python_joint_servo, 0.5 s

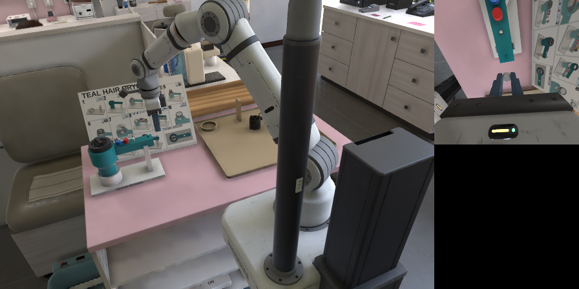R joints -29 33 91 0 57 -54, 562 278 190, -1 -1 -100, 99 -13 -1, 17. Torso joints 562. Base. Camera -456 427 771, 78 -28 -56, -38 -92 -6
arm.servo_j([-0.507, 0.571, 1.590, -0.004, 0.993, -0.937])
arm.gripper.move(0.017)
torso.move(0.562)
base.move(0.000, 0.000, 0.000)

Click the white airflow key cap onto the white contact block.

arm.servo_j([-0.624, 0.686, 1.361, -0.002, 1.104, -0.927])
arm.gripper.move(0.000)
